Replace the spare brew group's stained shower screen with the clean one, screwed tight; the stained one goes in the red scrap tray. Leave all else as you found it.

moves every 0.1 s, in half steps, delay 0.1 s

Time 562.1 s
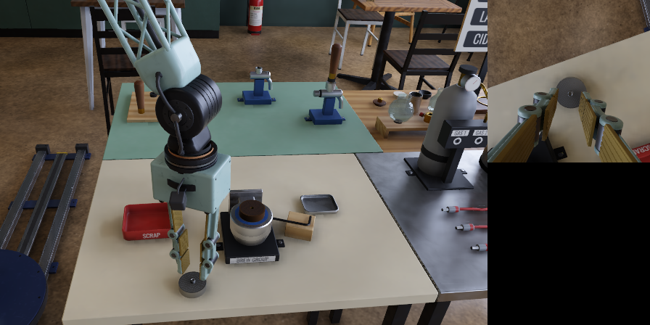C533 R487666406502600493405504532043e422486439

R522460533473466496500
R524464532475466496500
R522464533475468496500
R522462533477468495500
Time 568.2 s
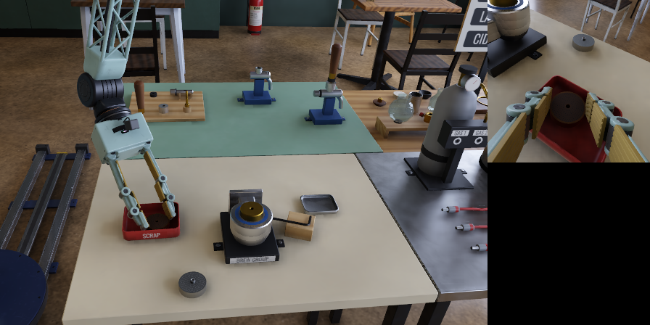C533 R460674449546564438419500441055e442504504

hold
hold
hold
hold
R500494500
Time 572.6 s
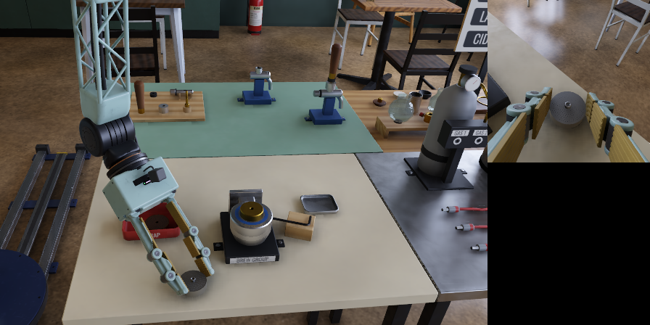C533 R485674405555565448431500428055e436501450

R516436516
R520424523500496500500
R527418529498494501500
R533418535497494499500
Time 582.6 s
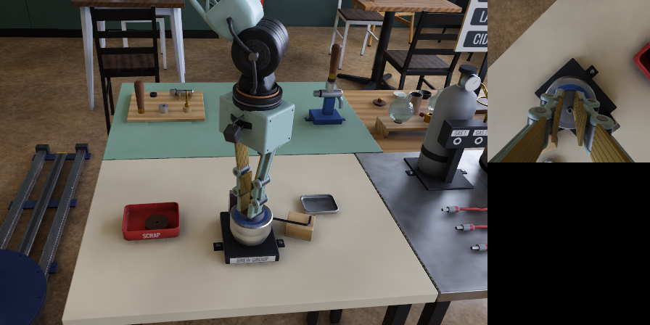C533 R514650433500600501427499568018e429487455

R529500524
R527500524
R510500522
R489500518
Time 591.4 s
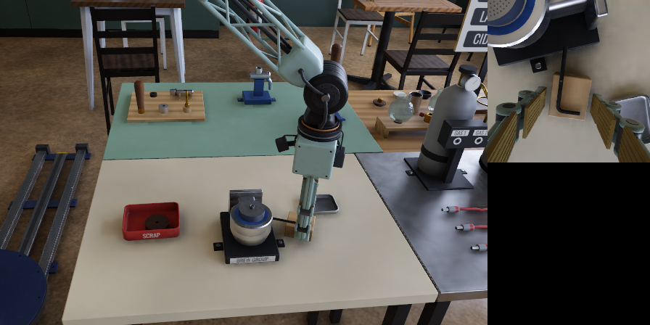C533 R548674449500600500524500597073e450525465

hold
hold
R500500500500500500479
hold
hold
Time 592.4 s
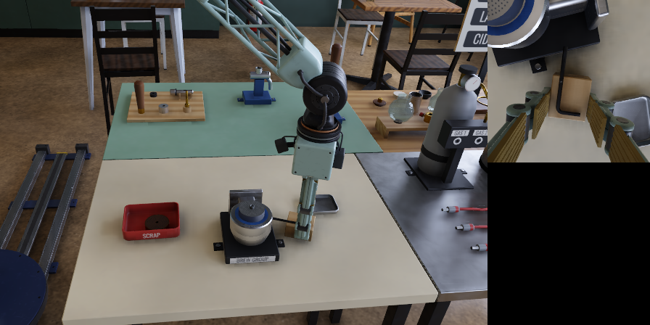C533 R548675449500600500524500597055e450525465

R515500499500486500500
R519500500500482500500
R521500499500480500500
R520500497500480500500
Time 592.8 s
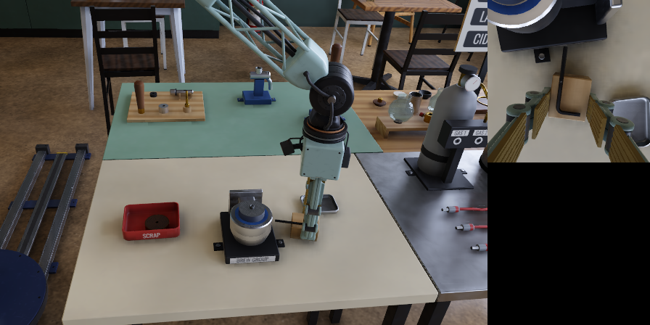C533 R551675449500600500512500599055e451528465

R518500498499480498500
R518500498499480498500
R516500499499484498500
R511500501500490500500
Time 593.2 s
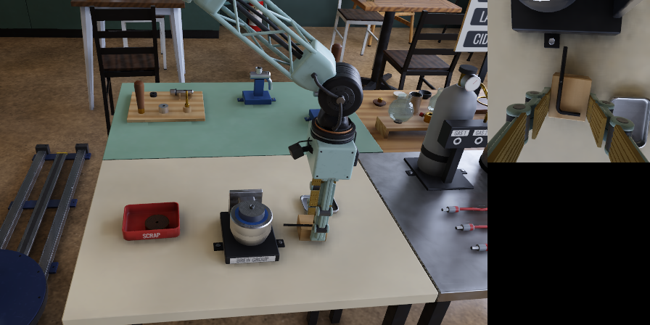C533 R555675448500600500497500600055e452533465

R506500500
R502500499500498500516
hold
R500500500
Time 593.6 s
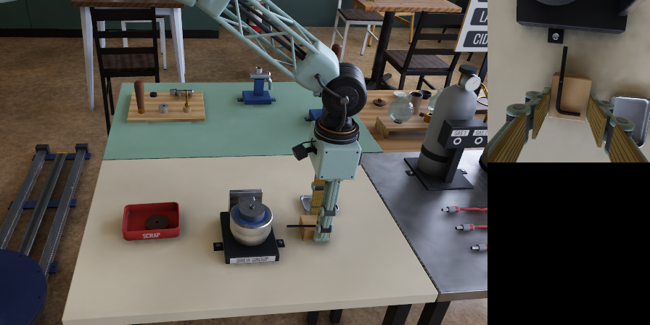C533 R556675448500600500493500600057e453535465

hold
hold
hold
R500484500
R500462500
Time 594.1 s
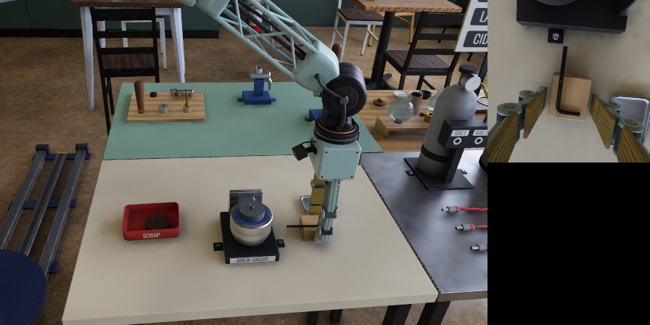C533 R556675448500600500493500600071e453535465

R500438500
R500428500
R498434501
R500448500
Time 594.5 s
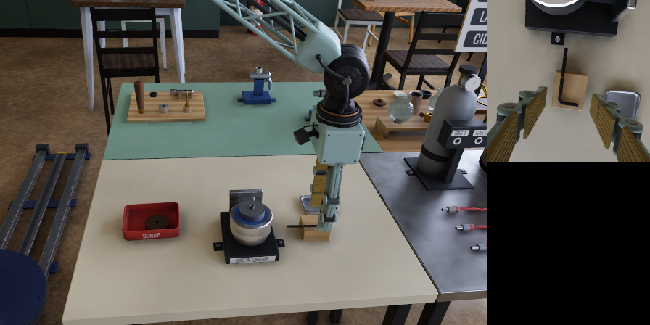C533 R556663448500600500493500600071e451527465

R500474500
hold
hold
hold
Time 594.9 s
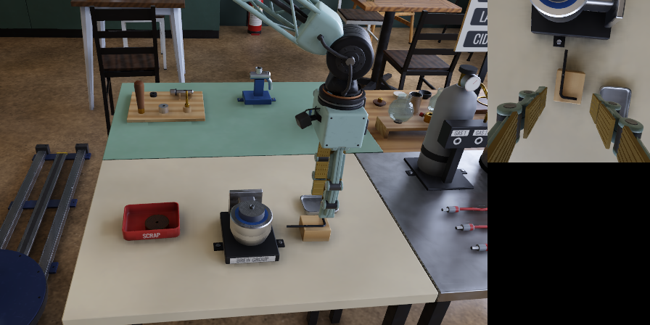C533 R556656448500600500493500600071e449523466

B500499500
B500493500
B500481500
B500468500
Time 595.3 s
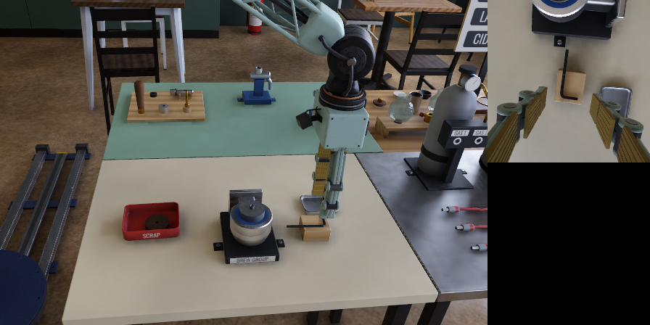C533 R556656448500600500493500600071e450524465

B500457500
R499500498502500499500 B500449500
B500444500
B500443500
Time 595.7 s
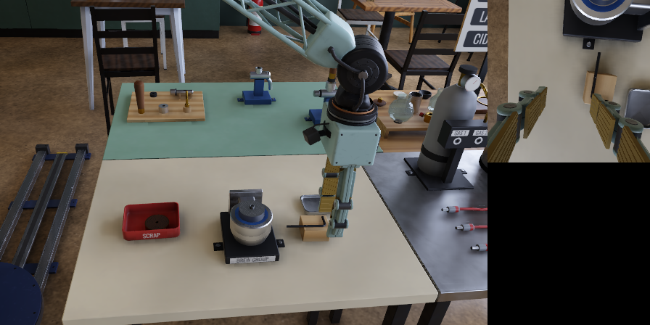C533 R558656430500600499493501600071e452523447

B500446500
B500452500
B499460500
B499472500
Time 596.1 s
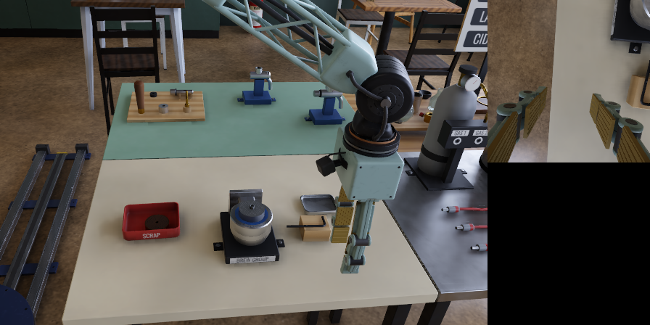C533 R561656406500600500493500600071e455523423

R501498502 B501486500
hold
hold
hold
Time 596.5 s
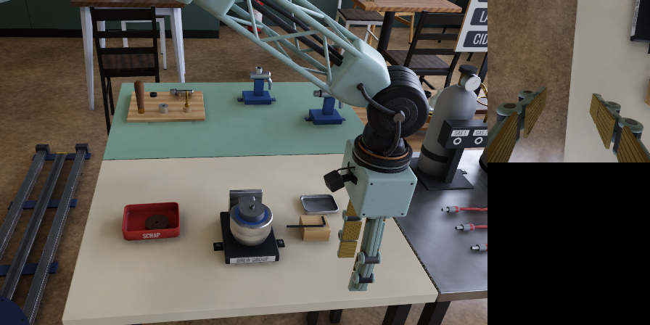C533 R563656398500600501493499600071e456523415

hold
hold
hold
hold
R499502503495494498460
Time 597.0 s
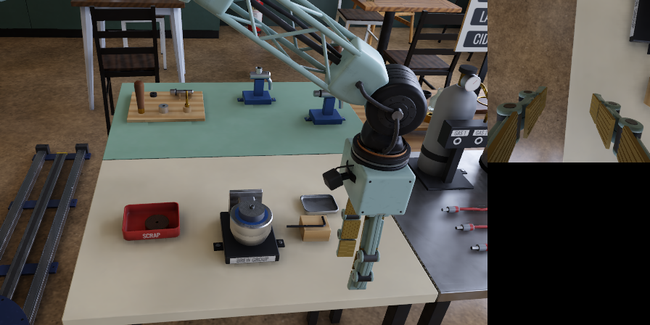C533 R562656399500600500493500600071e456523416

R498504505490488495460
R493504511484480491460
R491506511478470486500
R489506517473458484461
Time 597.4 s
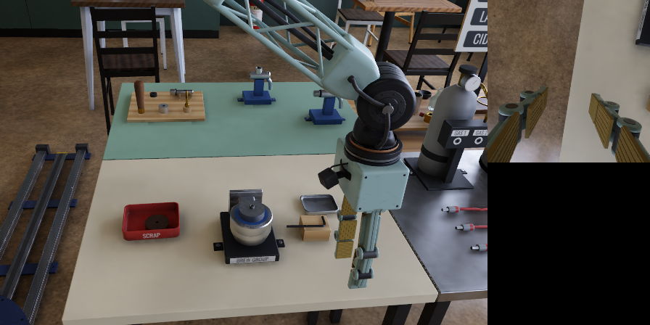C533 R562657400504600494484507599062e454518419

R488508519472450480500
R486510522476448479500
R486508522480448479500
R488508521485450482500
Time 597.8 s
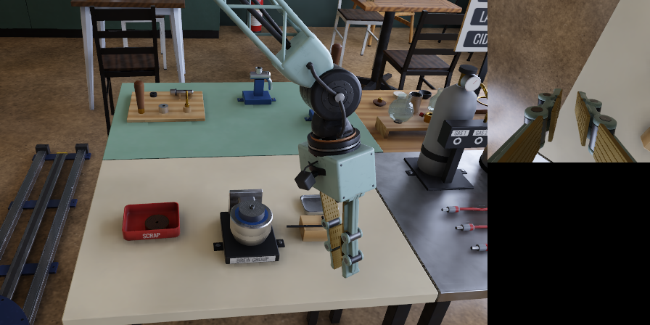C533 R559659403523595481454528584023e449504428

R488508519490454484500
R489506517495460487500
R490508514498464488500
R491508511502468487500
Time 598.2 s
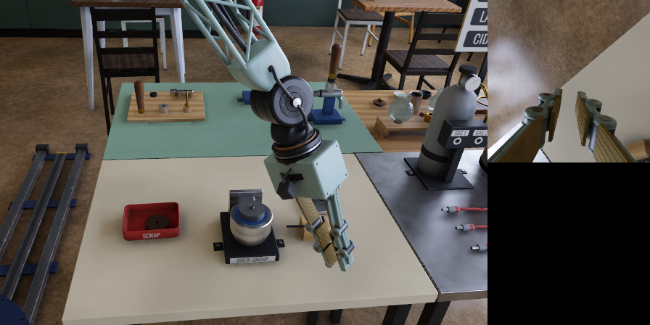C533 R557661408542589484433542561023e445496428

R489508512504470488500
R488508515504468488500
R485512518506466485500
R482514517509462484500
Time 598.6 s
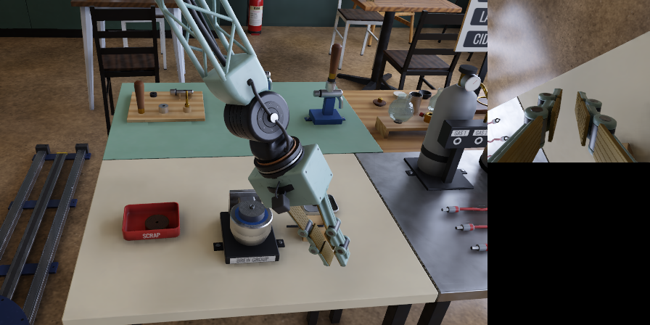C533 R556662411552585495424549543023e443494423

R485512518512460481500
R485512518516456480500
R486512520519450476500
R486514522524446473500
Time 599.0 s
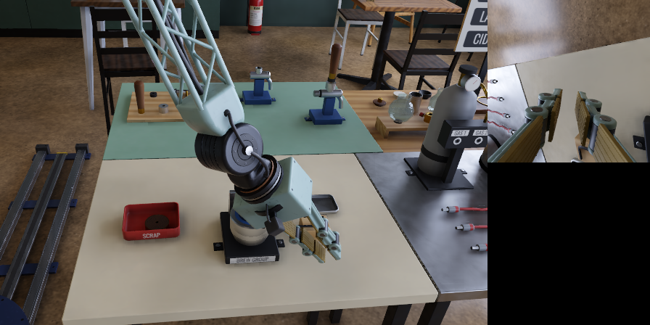C533 R553664415562577517422558523023e443497412

R484516522527444469500
R484514522530440464500
R484512522531438462500
R485514518530440464500
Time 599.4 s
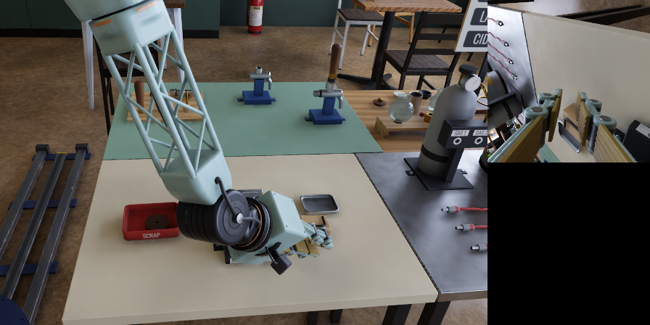C533 R550666421562558553430572502023e446512393

R484512516527442463500
R488510515523444462500
R490512514519446464500
R490510514517446464500
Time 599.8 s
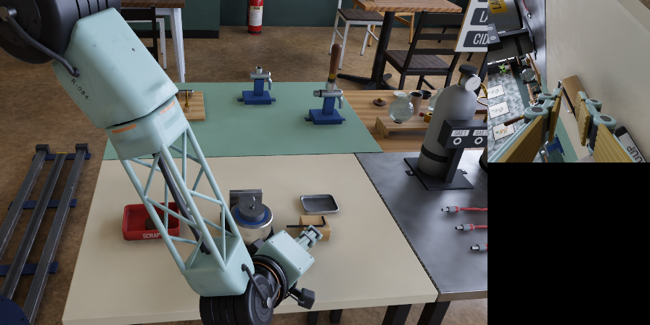C533 R546668426542534584452587488023e451540380

R492512513513450464500
R492512513509454465500
R492508513506456468500
R495510510504464473500
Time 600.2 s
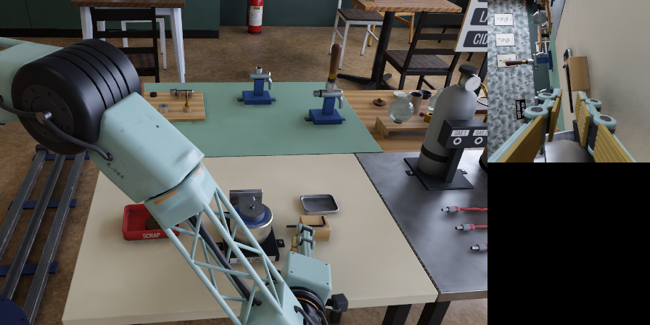C533 R543670429512522597481596480023e455569379

R497506510503472478500
R500504506503484484500
hold
hold
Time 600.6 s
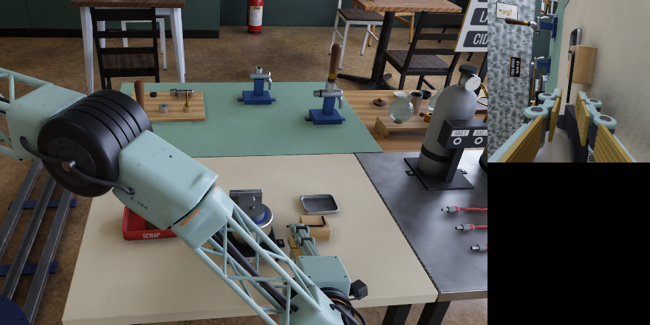C533 R541672431492523597501597477023e456586383

R502500499504502499500
R502500499
R502502506
R501504521
